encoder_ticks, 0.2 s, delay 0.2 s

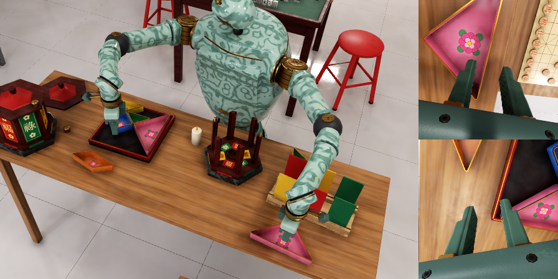R joints 110 28 -84 71 136 -125 -42, 618 -194 191, 0 -1 -100, -77 -63 1, 30. L joints 114 51 -108 50 135 -105 -54, 605 508 121, -1 0 -100, 100 10 -1, 30. Torso joints 217. Base. Camera 1392 645 1335, -59 -34 -73, -55 84 5
3295,2371,1094,2856,3592,624,1567,30,3340,2628,818,2613,3581,853,1433,30,217,0,0,2048

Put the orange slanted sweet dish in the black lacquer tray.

3258,2383,1073,2786,3527,694,1664,30,3271,2626,831,2625,3536,935,1411,30,217,0,0,2048
